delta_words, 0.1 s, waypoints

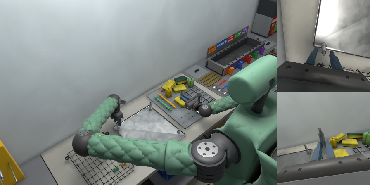R 239 1207 1318, -62 6 78, 79 0 62, 15. L -230 1282 1165, 0 100 0, 62 0 -79, 40. Base. Camera 2171, -4 66 75, 100 6 0

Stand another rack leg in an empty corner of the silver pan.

R left 3 up 3 away 1 tipaway 3 tipleft 2 close 15 L right 60 up 50 away 20 tipaway 0 B500500500
